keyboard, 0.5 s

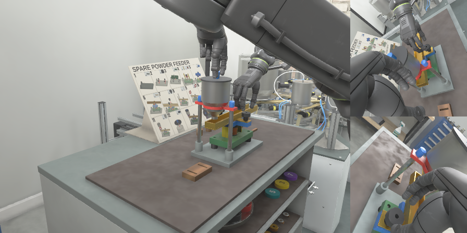R 222 232 884, -4 100 -4, -77 -6 -63, 38, tips 13 14 104, 20 65 105, 5 65 105, -8 34 55, -18 33 50. L 97 97 679, 1 100 2, -31 2 -95, 31, tips 12 -17 104, 20 -61 105, 5 -61 105, -8 -34 55, -18 -32 49. Base. Camera 397, 0 29 96, 100 0 0

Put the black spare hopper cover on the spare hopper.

L> a1 f1 s10 q1
